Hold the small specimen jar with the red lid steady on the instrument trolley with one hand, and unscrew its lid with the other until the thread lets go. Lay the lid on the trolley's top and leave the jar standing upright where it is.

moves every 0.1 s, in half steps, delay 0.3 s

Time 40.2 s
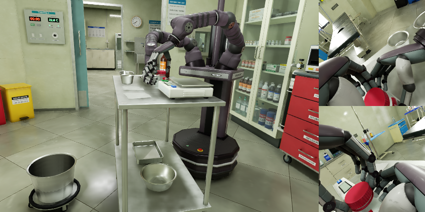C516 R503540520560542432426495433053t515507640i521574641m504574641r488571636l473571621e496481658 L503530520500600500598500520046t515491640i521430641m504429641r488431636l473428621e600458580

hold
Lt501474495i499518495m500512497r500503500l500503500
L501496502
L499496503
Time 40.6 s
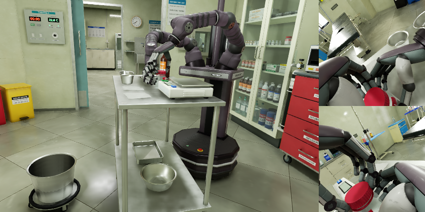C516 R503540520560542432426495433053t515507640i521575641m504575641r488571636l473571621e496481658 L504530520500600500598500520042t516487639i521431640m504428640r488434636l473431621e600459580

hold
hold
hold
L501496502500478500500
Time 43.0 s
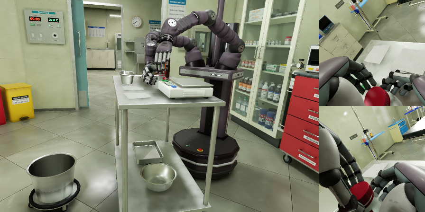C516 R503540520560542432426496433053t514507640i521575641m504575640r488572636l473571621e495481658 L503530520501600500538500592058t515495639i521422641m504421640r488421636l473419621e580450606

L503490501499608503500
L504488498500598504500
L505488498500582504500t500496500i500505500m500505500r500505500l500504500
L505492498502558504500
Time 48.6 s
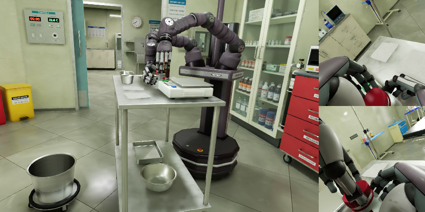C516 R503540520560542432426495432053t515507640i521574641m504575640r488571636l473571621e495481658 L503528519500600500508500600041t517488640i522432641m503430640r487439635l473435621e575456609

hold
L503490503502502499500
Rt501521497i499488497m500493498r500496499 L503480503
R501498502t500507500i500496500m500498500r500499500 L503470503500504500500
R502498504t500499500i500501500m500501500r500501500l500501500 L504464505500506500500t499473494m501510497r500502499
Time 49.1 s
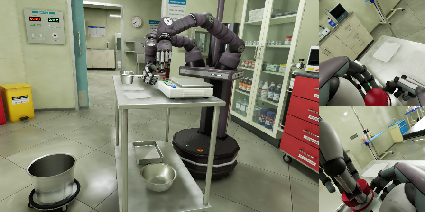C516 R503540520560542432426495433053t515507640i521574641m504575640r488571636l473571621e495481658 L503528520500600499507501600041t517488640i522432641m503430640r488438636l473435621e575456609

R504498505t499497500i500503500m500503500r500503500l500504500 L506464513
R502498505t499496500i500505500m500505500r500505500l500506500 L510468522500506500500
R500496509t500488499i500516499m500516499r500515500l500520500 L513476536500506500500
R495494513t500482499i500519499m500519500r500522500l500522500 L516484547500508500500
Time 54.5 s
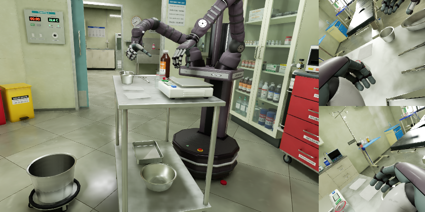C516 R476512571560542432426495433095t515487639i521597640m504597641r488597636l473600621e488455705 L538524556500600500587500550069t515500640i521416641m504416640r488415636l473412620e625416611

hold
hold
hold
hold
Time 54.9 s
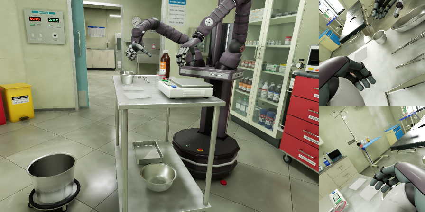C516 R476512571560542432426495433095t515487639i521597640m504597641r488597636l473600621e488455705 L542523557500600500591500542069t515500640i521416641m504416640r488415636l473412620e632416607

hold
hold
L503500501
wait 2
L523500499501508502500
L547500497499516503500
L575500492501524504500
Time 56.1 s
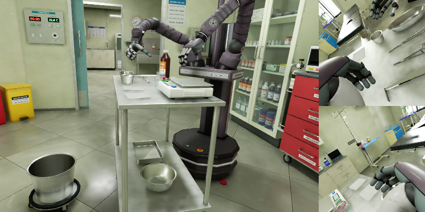C516 R476512571560542432426495432095t515487639i521597640m504597641r488597636l473600621e488455705 L549523556499600500594501534069t515500640i521416641m504416640r488415636l473412620e643418603

L622502491502544506500e581514495
L630504488503546508500
L635512487501548509500
L636524486501550509500
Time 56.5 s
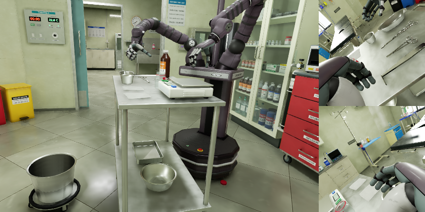C516 R476512571560542432426495432095t515487639i521597640m504597641r488597636l473600621e488455705 L565524554497600500599503516069t515500640i521416641m504416640r488415636l473412620e657419601

L633540488501550509500
L627558487503550508500
L614568489503546508500
L600570489502542506500
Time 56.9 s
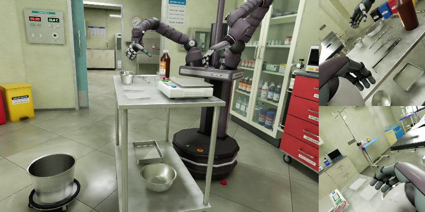C516 R476512571560542432426495432095t515487639i521597640m504597641r488597636l473600621e488455705 L586526552493600501599507490069t515500640i521416641m504416640r488415636l473412620e668423600

L580562493501534504500
L560550495501528504500
L539534497
L522518500500510500500
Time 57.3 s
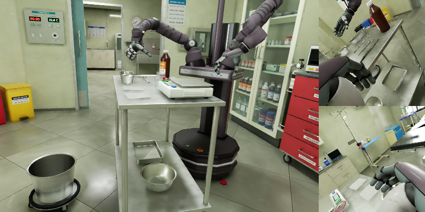C516 R476512570560542432426495433095t515487639i521597640m504597641r488597636l473600621e488455705 L603536550490599504594511466069t515500640i521416641m504416640r488415636l473412620e675430594

hold
hold
hold
hold
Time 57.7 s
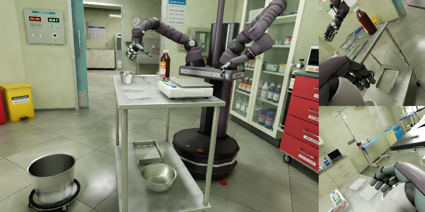C516 R476512570560542432426495433095t515487639i521597640m504597641r488597636l473600621e488455705 L609542550489599505590513458069t515500640i521416641m504416640r488415636l473412620e677434591

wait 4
R488498511504502502500t500510500i500491500m500492500r500491500l500492500 L501520502499496503500
R474498518508502504500t500512500i500488500m500488500r500488500l500489500 L504548502502494506500
R452496533514504510500t500503500i500499500m500499500r500494500l500495499 L507586503501488509500
R438496540519504514500t500508501i500496500m500498500r500496500l500496500 L508616502502486513500
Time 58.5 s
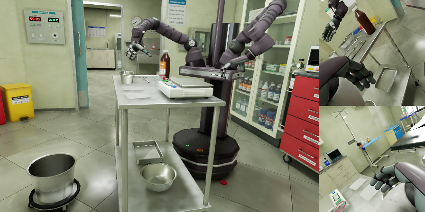C516 R476513571560543432426496433090t515490640i521594641m504595641r488595636l473597621e488455705 L609542550489599505590512457069t515500640i521416641m504416640r488415636l473412620e677434591

R426496548521506517500t500503500m500496500l500497500 L510636500502482513500
R420496553524506517500t500508500i500494500m500496499 L511644502503482515500
R418496554524506517500t501516499i499491499m500494499 L511646502501480516500
R418496554524506517500t500502500i500498500m500499500 L511648502501480516500
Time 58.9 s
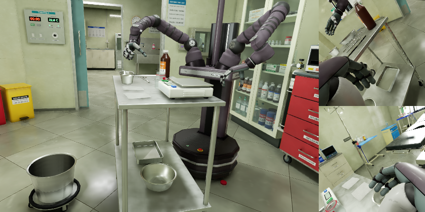C516 R467513576555552435425497434072t515500640i521586641m504588641r488586636l473588621e492448704 L610558549483598506591518464069t515500640i521416641m504416640r488415636l473412620e681444584

R418498554524508517500t500493500i500503501 L510648500501480516500
R418498554524508517500i500505501 L510648500501480516500
R418498554524506517500i500502500 L511648502500480514500
R418498554524506517500 L509648503500480514500
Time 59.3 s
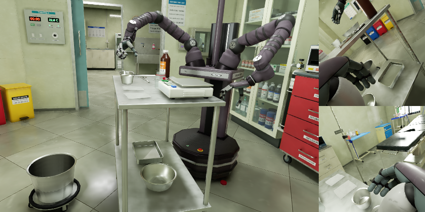C516 R454514584548564440423499436064t515505640i521582641m504584640r488585636l473588621e496442701 L611581549474596505593526474069t515500640i521416641m504416640r488415636l473412620e689464577

R418500554524506517500t500499500 L509648503500482514500
R417500552524508517500 L509648503503482515500
R419498551524508517500 L511648502503480515500
R419498551524506517500 L511650502501480516500
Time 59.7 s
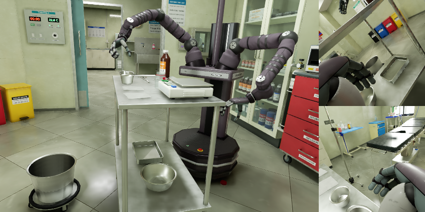C516 R441515593540576448421500439070t515500640i521584641m504585640r488585636l473588621e498439698 L612604549466594503593534484069t515500640i521416641m504416640r488415636l473412620e695488575

R419500551524506517500 L511650502501480516500
R419500551524506517500 L509650503500480514500
R419502551524508517500 L509648503502480513500
R422500552524508517500 L509646503502480513500
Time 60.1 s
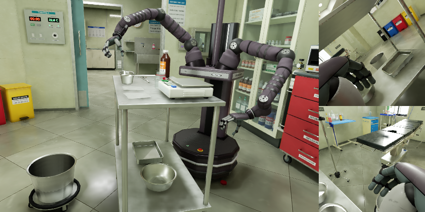C516 R427515601531585457419500442071t515499640i521584641m504585640r488585636l473588621e499439695 L613627549458591500591542494069t515500640i521416641m504416640r488415636l473412620e698514580

R426500548523506516500 L509636503502482513500
R435500543519504514500 L507620503501484512500
R448500534515504511500 L506598505501488509500
R462498526511504509500 L505574504500490507500
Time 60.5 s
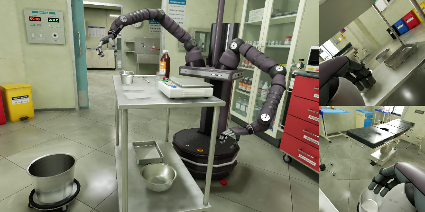C516 R414516609522592468417500445071t515499640i521584641m504585640r488585636l473588621e498441691 L614650548451587497587549504069t515500640i521416641m504416640r488415636l473412620e692538588

R475500517 L505546504
hold
hold
hold
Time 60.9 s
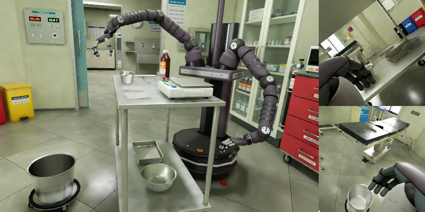C516 R407516614516595474416500446071t515499640i521584641m504585640r488585636l473588621e497444688 L614663549447585495584553509069t515500640i521416641m504416640r488415636l473412620e682552593

hold
L498498501
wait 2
L516486499501504494500
L537470497504510488500
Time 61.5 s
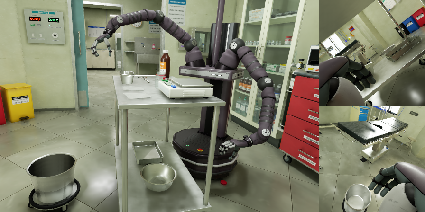C516 R406516614516595475415500447071t515499640i521584641m504585640r488585636l473588621e497444688 L614664549447585494584553509069t515500640i521416641m504416640r488415636l473412620e681553593

L563450493507520478500
L584432491508528473500
L598422491509532467500
L605416490509536464500
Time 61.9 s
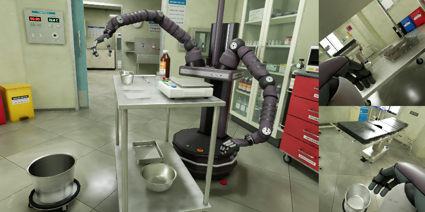C516 R406516614516595475415500447071t515499640i521584641m504585640r488585636l473588621e497444688 L619661549451587498587549506069t515500640i521416641m504416640r488415636l473412620e685548591

L606416492511536463500
L607416489513536462500
L605416490513536462500
L605414490510536462500
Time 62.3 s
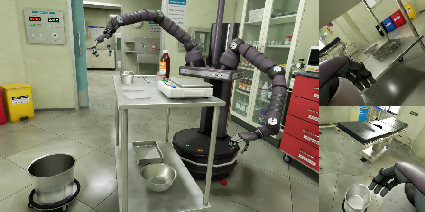C516 R406516614516595475415500447071t515499640i521584641m504585640r488585636l473588621e497444688 L635650548468594509594532492069t515500640i521416641m504416640r488415636l473412620e691528581

L605416490510536462500
L605416490510536462500
L605418490511536463500
L604418492511536463500
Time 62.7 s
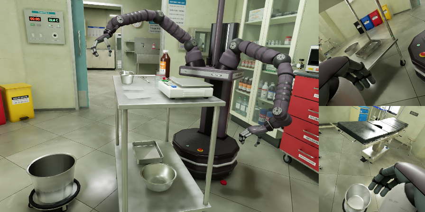C516 R406516614516595475415500447071t515499640i521584641m504585640r488585636l473588621e497444688 L653637547491598518596514475069t515500640i521416641m504416640r488415636l473412620e690510574

L595426493511532466500
L584434495510528469500
L568448497507522475500
L552458498506518481500
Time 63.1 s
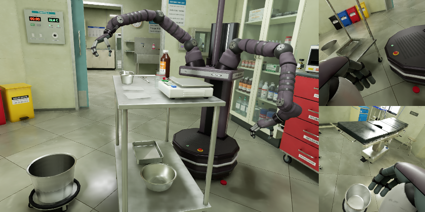C516 R406516614516595475415500447071t515499640i521584641m504585640r488585636l473588621e497444688 L670625545513596523590498457069t515500640i521416641m504416640r488415636l473412620e687497570

L530474498504512488500
L517486500
hold
hold
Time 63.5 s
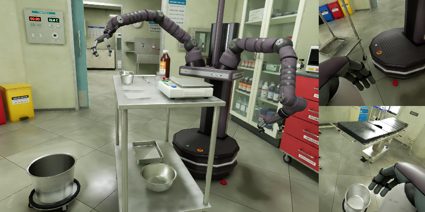C516 R406516614516595475415500447071t515499640i521584641m504585640r488585636l473588621e497444688 L680617545527593524584489447069t515500640i521416641m504416640r488415636l473412620e684491569

hold
hold
R505492521503500501500 L491504516501492502500
R507484541503502501500 L484512533502484503500
R511472572504504502500 L474524557505474507500
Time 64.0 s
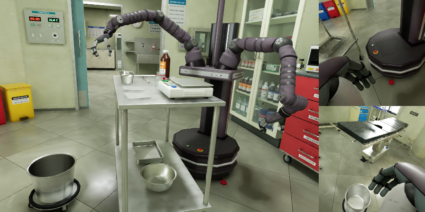C516 R406516614516595475415500447071t515499640i521584641m504585640r488585636l473588621e497444688 L681617545529593524584488446069t515500640i521416641m504416640r488415636l473412620e684490568

R514464597504506502500 L466534577506464508500
R517458612504508502500 L459542589507458510500
R520456620 L457544596505454511500
R521456622504506502500 L455544597505454511500
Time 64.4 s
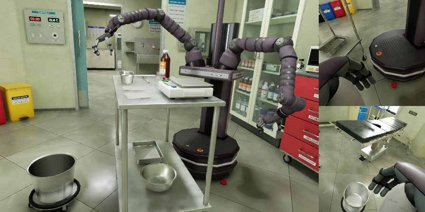C516 R407513623514596476415500448071t515499640i521584641m504585640r488585636l473588621e500439693 L677620552523593529589491456069t515500640i521416641m504416640r488415636l473412620e686491570

R519456623504508502500 L456544598506452513500
R521456622504508502500 L455544600508452512500
R520456620506508501500 L455544600508452512500
R519456623506506501500 L455546600508454512500
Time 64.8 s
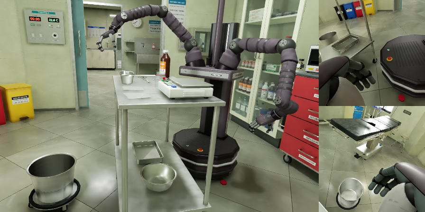C516 R410507641512597477413500451071t515499640i521584641m504585640r488585636l473588621e506430704 L669627567510593536598498479069t515500640i521416641m504416640r488415636l473412620e693493574

R518456621506506501500 L455546600506454513500
R521456622504506502500 L457546600506454513500
R520456620504508502500 L457544600507454510500
R519460611 L460540591507458510500
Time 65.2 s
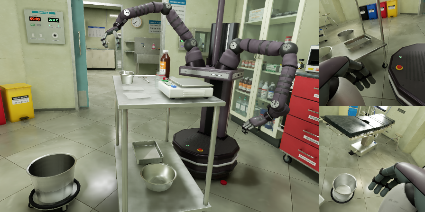C516 R413500660510597479411500455071t515499640i521584641m504585640r488585636l473588621e514423712 L661635582495591541600504504069t515500640i521416641m504416640r488415636l473412620e702500581

R517464598503506501500 L462536579506462508500
R513472579503504501500 L471528564505468507500
R510478561503504501500 L478522549502476506500
R506486537 L487514531
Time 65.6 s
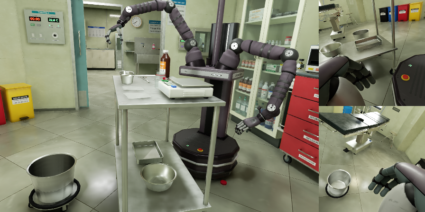C516 R416494677508598481409499458071t515499640i521584641m504585640r488585636l473588621e521419718 L654641597480589541596509528069t515500640i521416641m504416640r488415636l473412620e711508591

hold
hold
L499500503
hold
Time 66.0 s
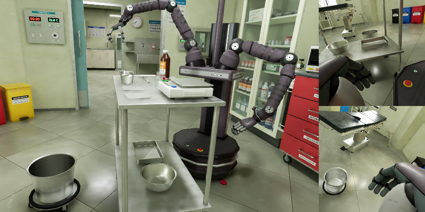C516 R417491685508598481408500460071t515499640i521584641m504585640r488585636l473588621e523418720 L651644603474588540592511537069t515500640i521416641m504416640r488415636l473412620e715513597

hold
hold
R501500502
hold
R499500503
hold
R498500501
R500500500
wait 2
R501500502
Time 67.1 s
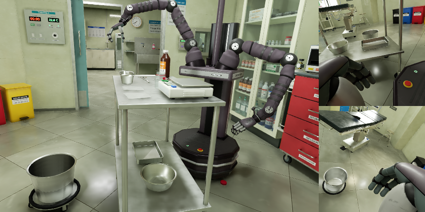C516 R417491685508598482408500460071t515499640i521584641m504585640r488585636l473588621e523418720 L651644603474588540592511538069t515500640i521416641m504416640r488415636l473412620e715513598

R501504502e499508503 L500504500e499506498
R501512502e499514503 L500512500e499514498
R501522502e499524503 L500522500e499522498
R501530502e501532502 L501530502e500532500
R501538502e500540500 L499538503e500540500
R501546502e500548500 L499546503e500548500
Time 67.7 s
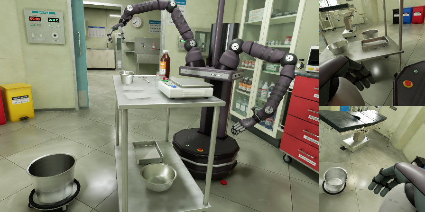C516 R417493685508598482408500460071t515499640i521584641m504585640r488585636l473588621e523420720 L651645603474588540592511538069t515500640i521416641m504416640r488415636l473412620e715515598

R501554502e500554500 L500554500e500556500
R501562502e497558499 L500564500e498564501
R501568502e497560499 L500568500e498570501
R500566500e497560499 L500568500e498568501
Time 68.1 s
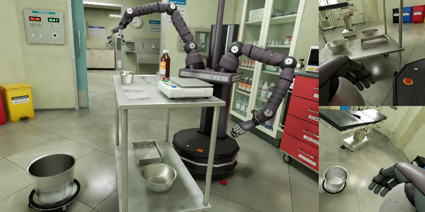C516 R417499685508598482408500460071t515499640i521584641m504585640r488585636l473588621e523426720 L651652603474588540592511538069t515500640i521416641m504416640r488415636l473412620e715522598

R500562500e498560501 L500562500e500562500
R500560500e500560500 L500560500e500560500
R501558502e500560500 L500558500e500560500
R501558502e500560500 L501558502e500560500
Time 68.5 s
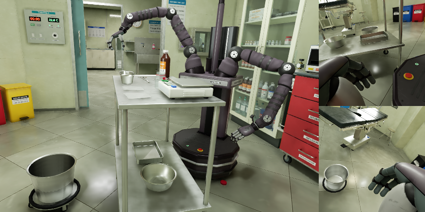C516 R417509685508598482408500460071t515499640i521584641m504585640r488585636l473588621e523436720 L651662603474588540592511538069t515500640i521416641m504416640r488415636l473412620e715532598

R501558502e500560500 L501558502e500560500
R501558502e500560500 L501560502e500560500
R501556502e500560500 L500558500e500558500
R501558502e500560500 L500558500e500560500
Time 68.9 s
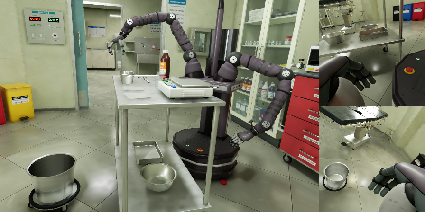C516 R417519685508598482408500460071t515499640i521584641m504585640r488585636l473588621e523445720 L651671603474588540592511538069t515500640i521416641m504416640r488415636l473412620e715542598

R501560502e500560500 L500560500e500560500
R501560502e500560500 L500558500e500560500
R500558500e500560500 L500558500e500558500
R500558500e498560501 L500558500e500560500
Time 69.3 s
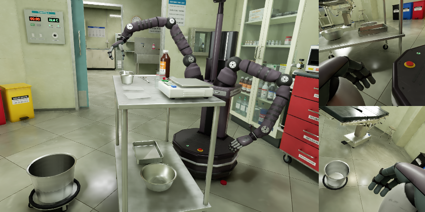C516 R417528685508598482408500460071t515499640i521584641m504585640r488585636l473588621e523454720 L651681603474588540592511538069t515500640i521416641m504416640r488415636l473412620e715551598

R498556501e500560500 L500558500e500560500
R499560503e499560498 L500560500e500562500
R501558502e500560500 L500560500e500560500
R501558502e500560500 L501558502e500558500
